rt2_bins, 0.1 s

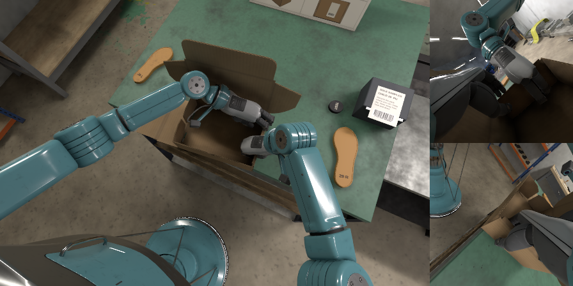R 517 -140 24, 12 -21 -97, -11 97 -22, 4, tips 15 47 123, 21 66 124, 4 67 122. L 580 -102 85, 15 -37 -92, -11 91 -39, 28, tips 15 -26 124, 21 -69 125, 4 -70 125. Base. Camera 309 -160 707, 26 22 -94, 45 -89 -8

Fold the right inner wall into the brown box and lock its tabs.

0 128 128 128 128 128 128 255 128 128 128 128 128 128 129 127 128 128 128 127 128 128 128 185 128 128 128 128 128 128 128 128 128 128 128 128
